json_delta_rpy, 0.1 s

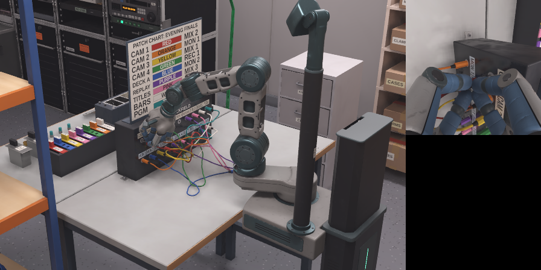R 596 161 1027, 54 1 -84, 60 -70 38, 6, tips 0 -15 156, 10 0 154, 0 10 154, -15 0 155. Base. Camera -863 1605 2016, 58 -69 -43, -77 -64 0

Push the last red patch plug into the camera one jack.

{"arm": {"position": {"x": 1.3, "y": 0.1, "z": -0.3}, "grip": 0.00}}
